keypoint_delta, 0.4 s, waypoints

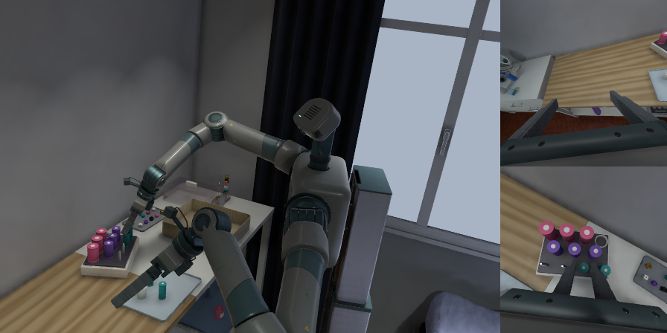R -396 927 1569, -42 91 1, 1 0 100, 35. L -211 689 891, -68 73 -2, 21 22 95, 128. Base. Camera 1059, 4 36 93, 99 -10 0

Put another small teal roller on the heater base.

R543442447507500489495500489 L500500499501501500501500500 B500500500
